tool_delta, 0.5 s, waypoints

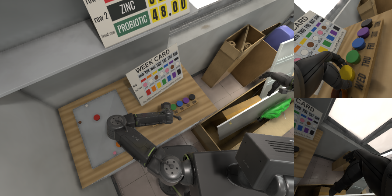R 578 638 332, 0 100 0, -6 0 100, 81, tips 13 -10 103, 18 89 104, 3 90 105, -11 90 102, -24 88 86. L 118 957 311, 0 100 0, -9 1 -100, 40, tips 11 -9 104, 22 -61 105, 5 -62 105, -8 -36 47, -18 -35 43. Base. Camera 1009, -2 92 39, 100 3 0

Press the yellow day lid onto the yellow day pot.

R500500500t500500500i500500500 L477506482500500497518t501509500i499487500m500487500r500501503l501501501 B500500500
